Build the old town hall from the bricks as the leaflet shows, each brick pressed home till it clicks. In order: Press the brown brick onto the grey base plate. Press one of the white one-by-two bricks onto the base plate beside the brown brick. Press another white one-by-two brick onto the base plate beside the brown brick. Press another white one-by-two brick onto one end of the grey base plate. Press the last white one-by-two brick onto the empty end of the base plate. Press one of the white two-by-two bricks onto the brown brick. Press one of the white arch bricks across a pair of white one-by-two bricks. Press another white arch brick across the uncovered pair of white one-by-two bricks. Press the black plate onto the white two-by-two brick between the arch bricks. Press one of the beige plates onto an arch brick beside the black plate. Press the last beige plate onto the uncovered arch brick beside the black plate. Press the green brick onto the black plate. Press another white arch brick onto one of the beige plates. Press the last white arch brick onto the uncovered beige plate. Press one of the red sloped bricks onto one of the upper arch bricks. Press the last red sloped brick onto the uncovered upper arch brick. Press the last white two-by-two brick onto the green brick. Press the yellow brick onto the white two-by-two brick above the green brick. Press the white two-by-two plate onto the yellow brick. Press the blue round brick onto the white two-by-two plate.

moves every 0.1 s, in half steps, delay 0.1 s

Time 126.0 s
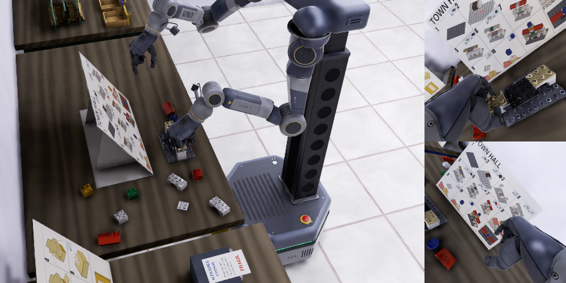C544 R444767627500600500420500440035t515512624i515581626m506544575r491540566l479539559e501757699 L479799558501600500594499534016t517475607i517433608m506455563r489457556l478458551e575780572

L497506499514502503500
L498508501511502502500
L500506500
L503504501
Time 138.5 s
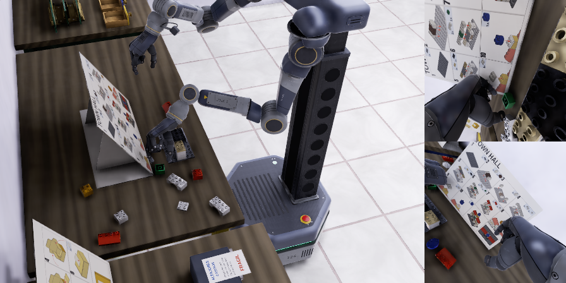C544 R444767627500600500420500440035t515512624i515581626m506544575r491540566l479539559e500757699 L463801543508574433599500513022t515479625i515426625m507457574r490460566l479461559e560778573

L502530499t500496500i500504500
L502526499t500496500
L502518499t500495500i500501500
Lt500495500i500499500
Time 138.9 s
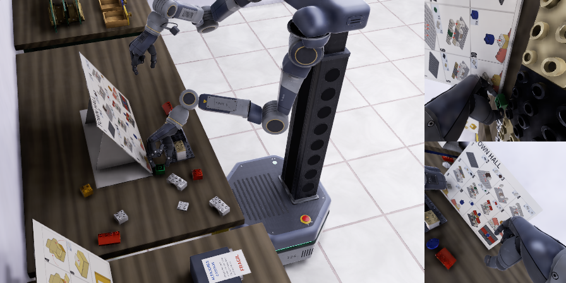C544 R444767627500600500420500440035t515512624i515581626m506544575r491540566l479539559e500757699 L463806543508574433599500512016t515474625i515429625m507457574r490460566l479461559e561779573

Lt500498499i500502500
Lt501494498i501508499m500500498r500500497l500499498
Lt501495498m500500497l500500497
Lt501494499m500500497r500500497
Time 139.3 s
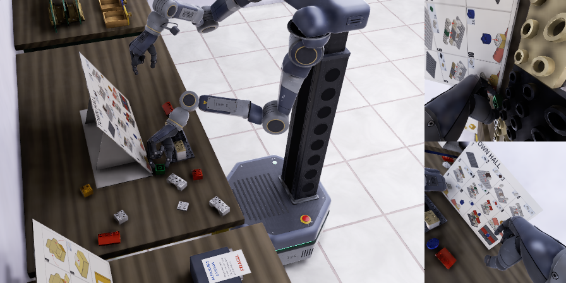C544 R444767627500600500420500440035t515512624i515581626m506544575r491540566l479539559e500757699 L463807543508574433599500512014t515473624i515430625m507457573r490460565l479461558e562779573

L502500499m500500497r500500497l501500497
Lm500500497r500500497
Lm500500497r500500497l501499498
L502498499502500499500
